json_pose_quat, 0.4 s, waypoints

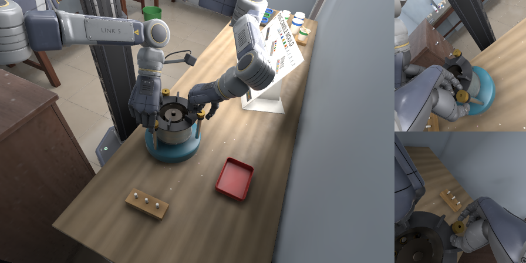R 459 -61 170, 1 0 -100, 78 -63 1, 19, tips 16 23 124, 16 71 125, 6 44 74, -10 40 66, -21 39 59. L 489 86 172, 0 -1 -100, 86 51 0, 19, tips 15 -23 124, 15 -71 125, 6 -43 74, -10 -40 66, -21 -39 59. Base. Camera 847 -221 649, -48 41 -77, 55 83 10
{"right": {"position": [0.459, -0.061, 0.170], "rotation": [0.001, 0.903, 0.430, 0.003], "gripper": 0.019, "thumb": [0.016, 0.023, 0.124], "index": [0.016, 0.071, 0.125], "middle": [0.006, 0.044, 0.074], "ring": [-0.010, 0.040, 0.066], "little": [-0.021, 0.039, 0.059]}, "left": {"position": [0.489, 0.086, 0.172], "rotation": [0.002, 0.494, 0.869, -0.004], "gripper": 0.019, "thumb": [0.015, -0.023, 0.124], "index": [0.015, -0.071, 0.125], "middle": [0.006, -0.043, 0.074], "ring": [-0.010, -0.040, 0.066], "little": [-0.021, -0.039, 0.059]}, "base": [0.000, 0.000, 0.000]}

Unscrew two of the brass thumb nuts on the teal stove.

{"right": {"position": [0.459, -0.060, 0.170], "rotation": [0.001, 0.905, 0.426, 0.000], "gripper": 0.012, "thumb": [0.015, 0.028, 0.124], "index": [0.015, 0.066, 0.125], "ring": [-0.010, 0.040, 0.065]}, "left": {"position": [0.490, 0.086, 0.172], "rotation": [-0.002, 0.498, 0.867, -0.002], "gripper": 0.013, "thumb": [0.015, -0.027, 0.124], "index": [0.015, -0.066, 0.125], "middle": [0.006, -0.044, 0.073], "ring": [-0.010, -0.040, 0.065]}}
